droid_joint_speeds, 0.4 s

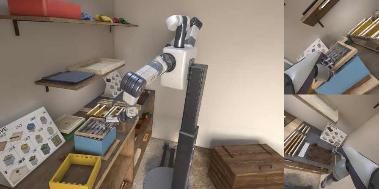R joints 1 140 -38 123 -28 7 155, 412 -469 462, 0 0 -100, 100 0 0, 96, tips 15 -12 123, 21 106 124, 4 106 125, -13 107 122, -28 104 102. L joints -44 85 -25 121 -49 -52 129, 331 423 182, 34 8 -94, -93 -14 -35, 8, tips 15 -35 125, 21 -59 125, 3 -56 125, -13 -55 121, -28 -56 110. Torso joints 927. Base. Camera -354 1207 835, 46 -81 -36, -86 -51 5

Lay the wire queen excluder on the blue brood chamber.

[0.00, 0.00, 0.00, 0.00, 0.00, 0.00, 0.00, 0.00, 0.000, 0.000, 0.000, 0.000, 0.000, 0.000, 0.000, 0.000, 0.000, 0.000, 0.000, 0.000, 0.000, 0.000, 0.000, 0.02, -0.07, -0.01, -0.07, -0.05, 0.08, -0.01, 1.00, 0.000, 0.000, 0.000, 0.000, 0.000, 0.000, 0.000, 0.000, 0.000, 0.001, 0.003, -0.002, 0.000, 0.000, 0.000, 0.000, 0.000, 0.000, 0.000]
